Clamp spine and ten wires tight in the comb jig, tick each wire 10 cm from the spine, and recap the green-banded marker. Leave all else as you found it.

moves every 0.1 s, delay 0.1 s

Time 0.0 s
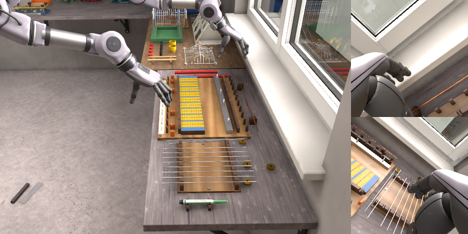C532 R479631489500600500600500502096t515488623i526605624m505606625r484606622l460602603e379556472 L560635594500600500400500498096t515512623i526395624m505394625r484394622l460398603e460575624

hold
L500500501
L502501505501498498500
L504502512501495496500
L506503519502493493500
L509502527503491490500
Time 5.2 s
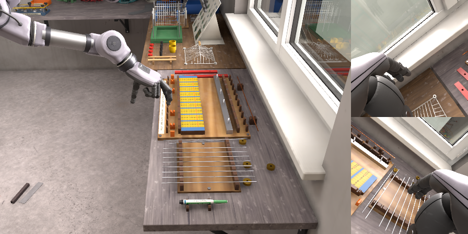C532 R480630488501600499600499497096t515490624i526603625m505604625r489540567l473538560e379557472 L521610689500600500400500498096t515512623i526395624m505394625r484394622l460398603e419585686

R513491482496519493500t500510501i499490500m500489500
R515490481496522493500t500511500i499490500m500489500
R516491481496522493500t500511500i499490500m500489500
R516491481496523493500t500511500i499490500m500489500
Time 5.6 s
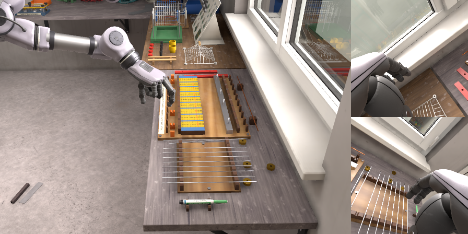C532 R486627480509599493594489469072t515503625i524590626m505591625r489540567l473537560e379562476 L521610689500600500400500498096t515512623i526395624m505394625r484394622l460398603e419585686

R516491480495523492500t500511500i499489500m500489500
R516490481495522492500t500511500i499490500m500489500
R516490481495522493500t500510500i499489500m500489500
R516490480495523493500t500509500i499489500m500489500
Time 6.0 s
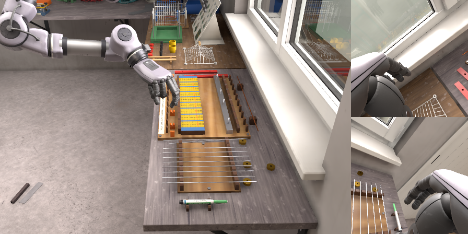C532 R494622471517597482577476441046t515516625i523577626m505577625r489540567l473537560e384573485 L521610689500600500400500498096t515512623i526395624m505394625r484394622l460398603e419585686

R516491481495523493500t500509500i499489500m500489500
R514493484496520494500t500510500i499494500m500495500
R512494487497515495500t500506500i499494500m500495500
R507496492498509497500t500504500m500496500
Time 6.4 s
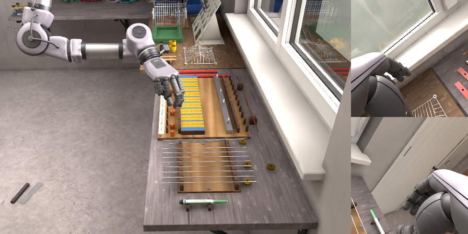C532 R500619463519594472553466422024t515527625i522565626m505566625r489540567l473537560e394582494 L521610689500600500400500498096t515512623i526395624m505394625r484394622l460398603e419585686

Rt500501499i500497499m500499499
Rt500508498i500495499m500496499r500501498l500500499
Rt500502500i500500499m500499500r500500499l500500499
Rt500503500i500499500m500498500
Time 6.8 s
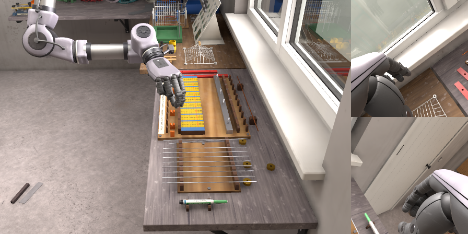C532 R501618462519593470548464420014t515532624i522560625m505562625r489540566l473537559e398584496 L521610689500600500400500498096t515512623i526395624m505394625r484394622l460398603e419585686

Rt500498501i500503501m500501501r500500501l500500501 B499500503
Rl500500501 B497499510
Ri500501500 B495497519
B492495529
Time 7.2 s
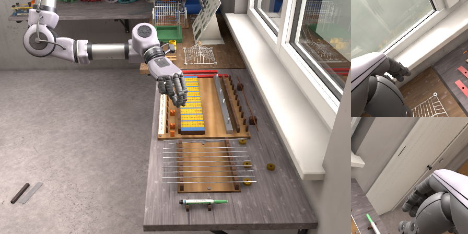C532 R503618464519593470550464421016t515532624i522563626m505562626r489540566l473537560e399584496 L519610692500600500400500496096t515512623i526395624m505394625r484394622l460398603e417585686

B490494538
B488494546
B486493554
B484491561
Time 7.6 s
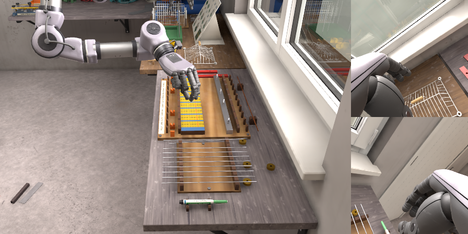C532 R513618474523593472559464428016t515531624i522562625m505562626r489540566l473537560e405584494 L501610702500600500401500484096t515512623i526395624m505394625r484394622l460398603e403585685

B483490566
B481489573
B481489575
B480488579
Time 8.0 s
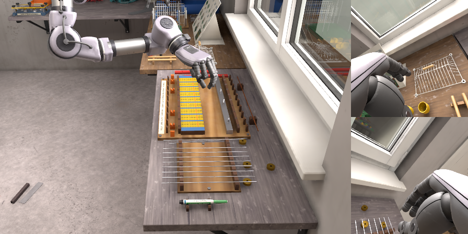C532 R527618495528593478573464441016t515531624i522562625m505562626r489540566l473537560e417584492 L468610716500600500407500464096t515512623i526395624m505394625r484394622l460398603e377584678

B480488579
B479487582
B479488580
B479488579
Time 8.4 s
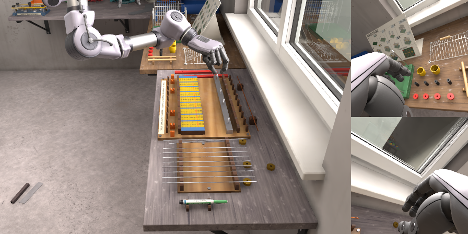C532 R538618522532593485585464461016t515531624i522562625m505562626r489540566l473537560e431584493 L427610722500600500418500443096t515512623i526395624m505394625r484394622l460398603e348584664

B480488577
B481489573
B483490568
B484491564
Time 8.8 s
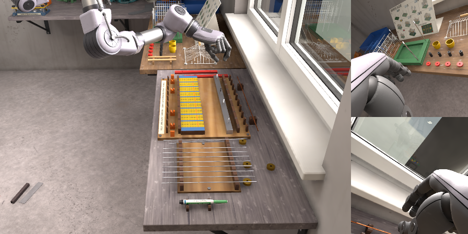C532 R542618549535593493591464481016t515531624i522562625m505562626r489540566l473537560e445584497 L389610719500600500433500425096t515512623i526395624m505394625r484394622l460398603e324584644

B485492557
B487493550
B489494541
B491495534
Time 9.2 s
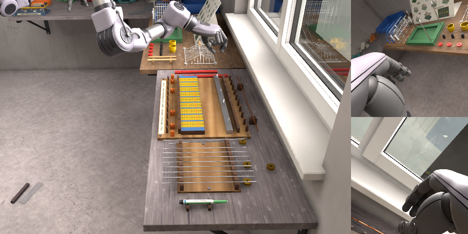C532 R541618570536593499593464496016t515531624i522562625m505562626r489540566l473537560e454584502 L361610711500600500447500415096t515512623i526395624m505394625r484394622l460398603e309584626

B493496525
B496498516
hold
hold
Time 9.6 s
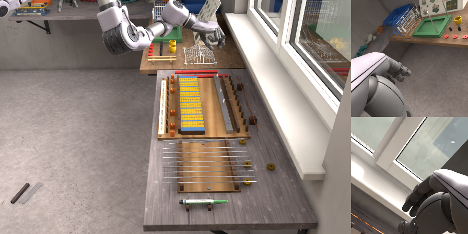C532 R539618577536593501593464503016t515531624i522562625m505562626r489540566l473537560e458584505 L351610707500600500452500412096t515512623i526395624m505394625r484394622l460398603e304585616

hold
hold
hold
hold
R500502500 L500502500
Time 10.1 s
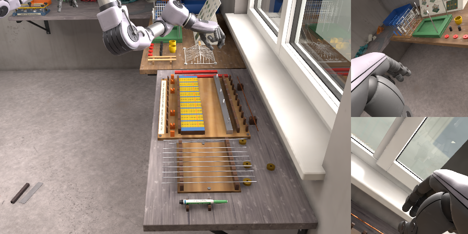C532 R539618577536593501593464503016t515531624i522562625m505562626r489540566l473537560e458584505 L351610707500600500452500412096t515512623i526395624m505394625r484394622l460398603e304585616

R500507500e500507500 L500507500e500507500
R500515500e500516500 L500515500e500516500
R500522500e500521500 L500522500e500521500
R500526500e498522501 L500526500e501522498
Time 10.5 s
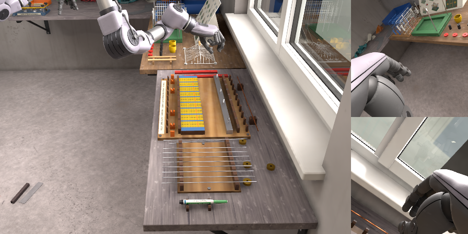C532 R539623577536593501593464503016t515531624i522562625m505562626r489540566l473537560e458587505 L351615707500600500452500412096t515512623i526395624m505394625r484394622l460398603e304588616

R500524500e499521501 L500524500e501521498
R500521500e499520500 L500521500e500520499
R500520500e500520500 L500520500e500520500
R500518500e500520500 L500519500e499520500
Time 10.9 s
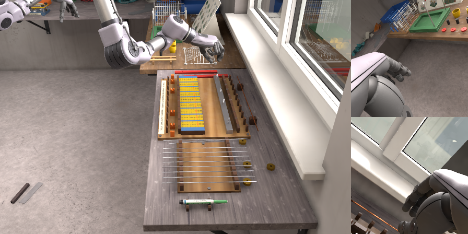C532 R539633577536593501593464503016t515531624i522562625m505562626r489540566l473537560e458597505 L351625707500600500452500412096t515512623i526395624m505394625r484394622l460398603e305597616

R500520500e500520500 L500520500e500520500
R500519500e500520500 L500519500e499520501
R500518500e501520499 L500517500e499519501
R500514500e502519498 L500514500e498519502
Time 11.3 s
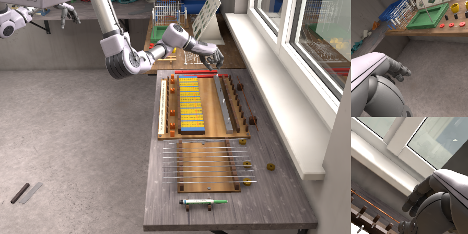C532 R539642577536593501593464503016t515531624i522562625m505562626r489540566l473537560e458605505 L351634707500600500452500412096t515512623i526395624m505394625r484394622l460398603e305606616

R500508500e502512499 L500508500e498512502
hold
hold
hold
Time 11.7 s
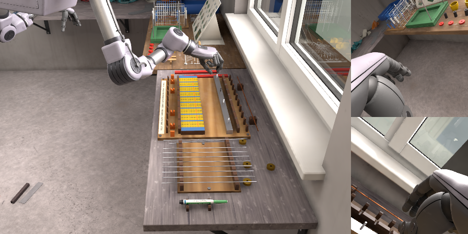C532 R539644577536593501593464503016t515531624i522562625m505562626r489540566l473537560e458611505 L351636707500600500452500412096t515512623i526395624m505394625r484394622l460398603e304611616

hold
R507505500
R515511499
R524517499
R530522499
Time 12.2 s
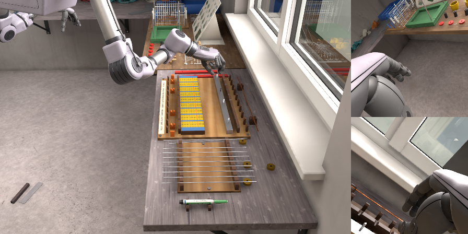C532 R542647577536593501593464503016t515531624i522562625m505562626r489540566l473537560e460610505 L351636707500600500452500412096t515512623i526395624m505394625r484394622l460398603e304611616

R533525499
R533525499
R533525499
R531524499500501499500
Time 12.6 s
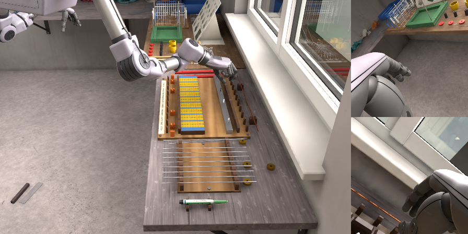C532 R556657577536593501593464503016t515531624i522562625m505562626r489540566l473537560e466610511 L351636707500600500452500412096t515512623i526395624m505394625r484394622l460398603e304611616

R525518499
R517513500
R509507499500500500500
hold
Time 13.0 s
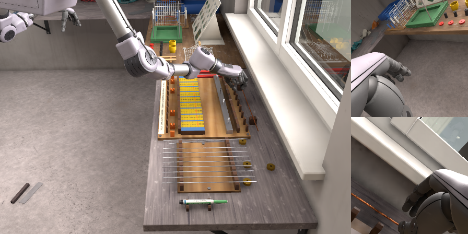C532 R567665577536593501593464502016t515531624i522562625m505562626r489540566l473537560e471610520 L351636707500600500452500412096t515512623i526395624m505394625r484394622l460398603e304611616

hold
hold
R504506501
R509513501
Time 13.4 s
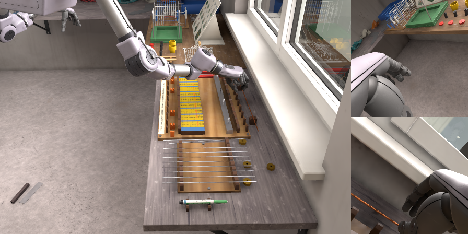C532 R568666577536593501593464502016t515531624i522562625m505562626r489540566l473537560e471610520 L351637707500600500452500412096t515512623i526395624m505394625r484394622l460398603e304611616

R513518501
R515521500
R513520500
R510517500
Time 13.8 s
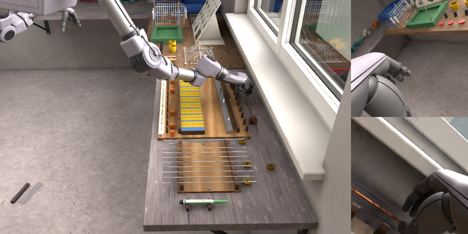C532 R574674577536593501593464502016t515531624i522562625m505562626r489540566l473537560e473610527 L351636707500600500452500412096t515512623i526395624m505394625r484394622l460398603e304611616

R507513500
R505510500
hold
hold
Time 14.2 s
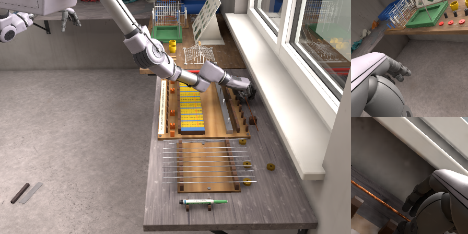C532 R577680577536593501593464502016t515531624i522562625m505562626r489540566l473537560e476609534 L351637707500600500452500412096t515512623i526395624m505394625r484394622l460398603e304611616

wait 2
Rt500502500i500498500m500497500
Rt500505500i500495500m500494500
Rt500505500
Rt500505500i500495500m500494500
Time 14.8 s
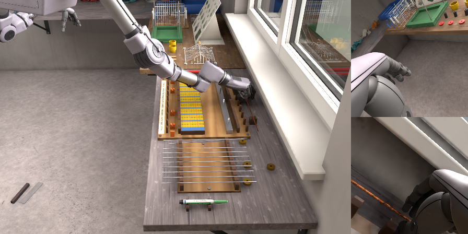C532 R576680577536593501593464502012t515533624i522561625m505560626r489540566l473537560e476609534 L351637707500600500452500412096t515512623i526395624m505394625r484394622l460398603e304611616

Rt500505500i500495500m500494500
Rt500505500i500495500m500494500
Rt500503500i499495500m500498499
R500501500t500504498i500499499m500497498r500500499l500500499
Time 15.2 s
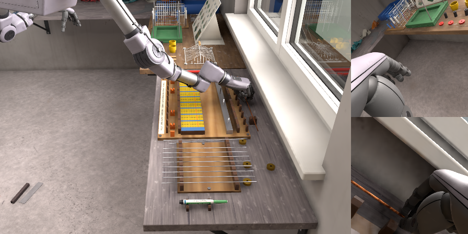C532 R577679577536593501593464502002t515538625i521555626m505554627r489540566l473537560e476609534 L351637707500600500452500412096t515512623i526395624m505394625r484394622l460398603e304611616

Rt501506497i500498498m500496497r500500497l500500497
hold
Rr500500497
R499498500i500499500r500500497l500500498
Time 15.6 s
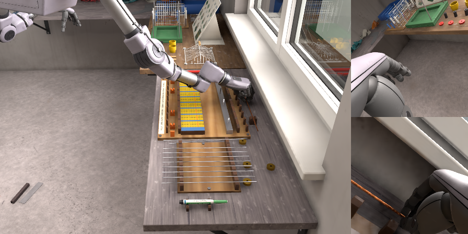C532 R577680577536593501593464502000t515538624i521554625m505553626r489540564l473537557e476609535 L351637707500600500452500412096t515512623i526395624m505394625r484394622l460398603e304611616

R497491500
R493483500m500497499r500501497l500501498
R482478500
R469477499
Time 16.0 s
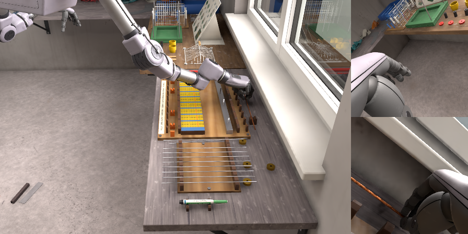C532 R575676577536593501593464502000t515538624i521555625m505553625r489541561l473538555e475610531 L351637707500600500452500412096t515512623i526395624m505394625r484394622l460398603e304611616

R458479499t500505499i500497499l500501499
R452482499
R447488500500500501500
R444496500m500498499l500500499
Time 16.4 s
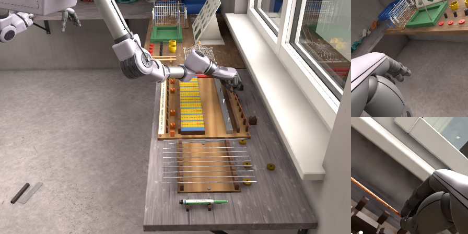C532 R558666576536593501593464502000t515541624i521553625m505552625r488541559l473539554e465612516 L351637707500600500452500412096t515512623i526395624m505394625r484394622l460398603e304611616

R442500499t500503499
R442501499500500501500
R443501499
R444501500500500501500
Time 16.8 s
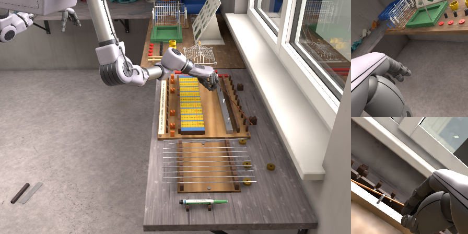C532 R534665576535594501594465502000t515542623i521553625m505551625r488541559l473539553e448615508 L351637707500600500452500412096t515512623i526395624m505394625r484394622l460398603e304611616

R442501500500500501500
R443502499500500501500t500501500i500499500
R445504499l500500501
R451508500500500501500r500500501
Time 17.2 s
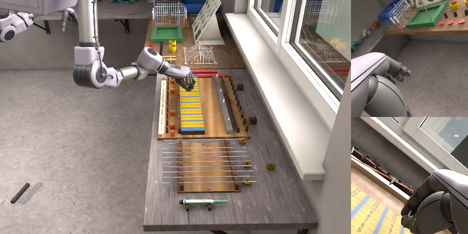C532 R509665575534594500594466502000t515542623i521553625m505551625r488541559l473539553e425616507 L351636707500600500452500412096t515512623i526395624m505394625r484394622l460398603e304611616

R468515500
R486519500l500500501
R497512500
R500504500
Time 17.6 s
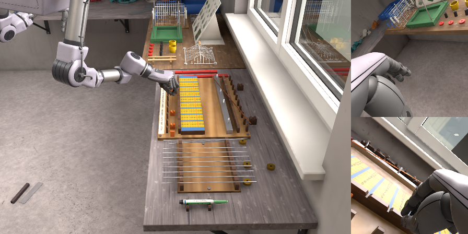C532 R494671575533594500594467502000t515541624i521553625m505551625r488541560l473539554e411614508 L351636707500600500452500412096t515512623i526395624m505394625r484394622l460398603e304611616

hold
hold
hold
hold
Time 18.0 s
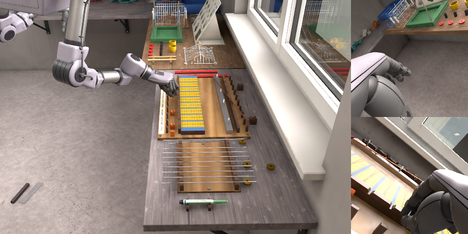C532 R494672575533594500594467502000t515541624i521553625m505551625r488541560l473539555e411614508 L351637707500600500452500412096t515512623i526395624m505394625r484394622l460398603e304611616

hold
hold
hold
hold
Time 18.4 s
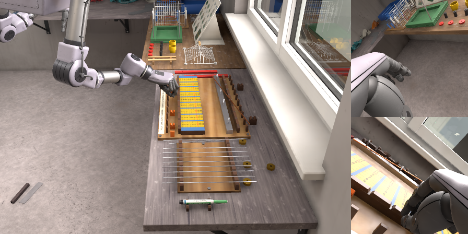C532 R494672575533594500594467502000t515541624i521553625m505551625r488541560l473539555e411614508 L351637707500600500452500412096t515512623i526395624m505394625r484394622l460398603e304611616

hold
hold
hold
hold
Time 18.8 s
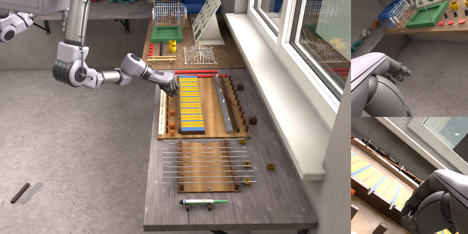C532 R494672575533594500594467502000t515541624i521553625m505551625r488541560l473539555e412614508 L351637707500600500452500412096t515512623i526395624m505394625r484394622l460398603e304611616

hold
hold
hold
hold
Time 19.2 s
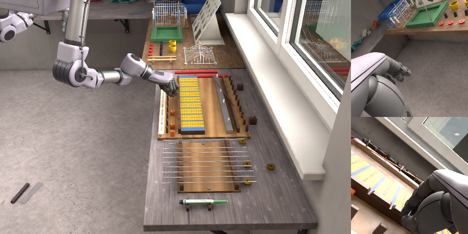C532 R494672575533594500594467502000t515541624i521553625m505551625r488541560l473539555e412614508 L351637707500600500452500412096t515512623i526395624m505394625r484394622l460398603e304611616

R507492500
R517484500500500501500
R533480500501502502500
R547481499502505503500
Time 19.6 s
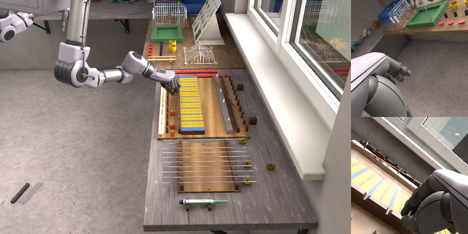C532 R497669575533595501595467502000t515541624i521553625m505551625r488541560l473539555e414614508 L351636707500600500452500412096t515512623i526395624m505394625r484394622l460398603e304611616

R555487498503507505500
R557493498504509506500
R558497497503510506500
R559498497503510506500
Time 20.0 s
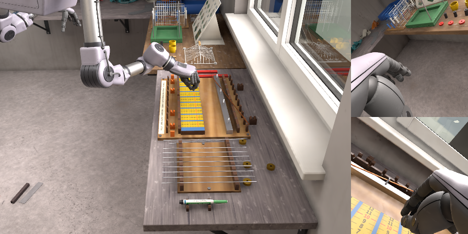C532 R519663574526597502596474491000t515541624i521553625m505551625r488541560l473539555e438616507 L351637707500600500452500412096t515512623i526395624m505394625r484394622l460398603e304611616

R557497497503510505500
R554497497504509505500
R542498497503507504500
R528499498502505503500
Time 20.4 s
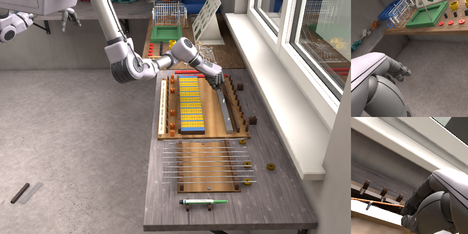C532 R544662573517598505596484476000t515541624i521553625m505551625r488541560l473539555e462612512 L351637707500600500452500412096t515512623i526395624m505394625r484394622l460398603e304611616

R514500499
R504500500500501500500
R500500500
hold
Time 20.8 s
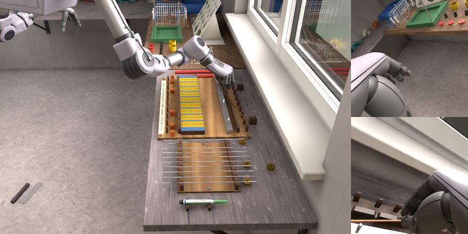C532 R552662573515599506595487472000t515541624i521553625m505551625r488541560l473539555e468610514 L351637707500600500452500412096t515512623i526395624m505394625r484394622l460398603e304611616

hold
Rt500496501i500507502m500496497
Rt500480504i502523504m500489485r500500501
Rt499467503i503533503m500488466r500499503l500499502
Rt500455499i503536500m500495457r500499505l500499503
